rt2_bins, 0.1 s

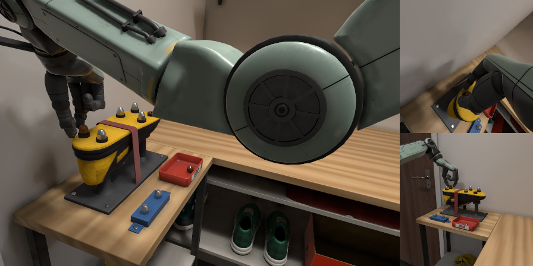R 785 131 175, -1 0 -100, 70 -71 0, 10, tips 19 36 148, 21 76 150, 8 53 90, -13 48 80. Camera 279 316 386, 61 -68 -39, -72 -69 9

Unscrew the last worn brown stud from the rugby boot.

0 127 122 128 128 128 128 234 128 128 128 128 129 128 128 128 128 128 128 128
